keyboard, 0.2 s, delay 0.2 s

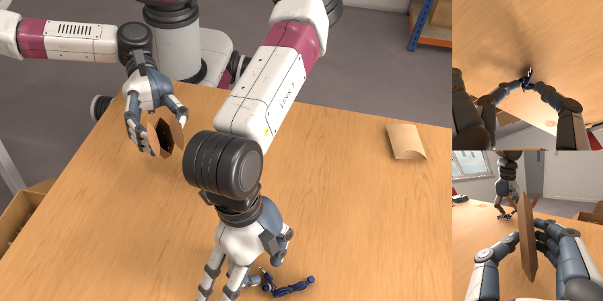R -113 525 522, 30 18 -94, -95 0 -31, 20, tips 0 -20 145, 23 18 147, 0 18 147, -23 18 147. L 57 592 309, 26 96 -5, 76 -17 63, 25, tips 0 22 145, 23 -102 129, 0 -20 146, -23 -102 129. Camera 643, 0 73 68, 100 0 0

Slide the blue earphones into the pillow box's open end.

R> x15 L> d2 f6 s1
